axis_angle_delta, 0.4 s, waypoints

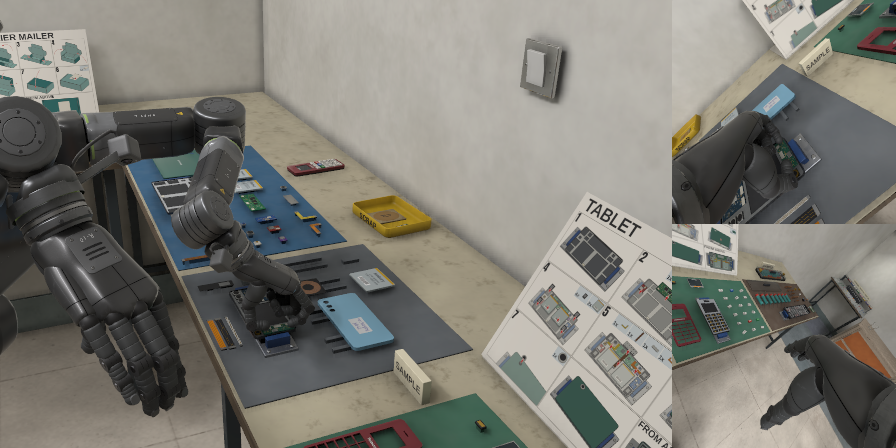R 431 -325 253, 0 0 -100, 88 -48 -1, 96, tips 15 -12 123, 21 106 124, 4 106 125, -13 107 122, -28 104 102. L 487 100 19, 4 -6 -100, -94 -33 -2, 15, tips 17 -26 106, 17 -69 107, 7 -43 74, -10 -40 66, -21 -39 60. Base. Camera 675 -837 647, -10 90 -42, 99 11 2

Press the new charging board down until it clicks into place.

right position: 0.0 0.0 0.0
left position: 0.0 0.0 0.3; rotation: 0.12 0.09 0.99 0.5; gripper: 1.5; thumb: 0.0 0.0 0.0; index: 0.1 0.0 0.1; middle: 0.0 -0.1 0.0; ring: 0.0 0.0 -0.1; little: -0.1 0.0 -0.1
base: 0.0 0.0 0.0
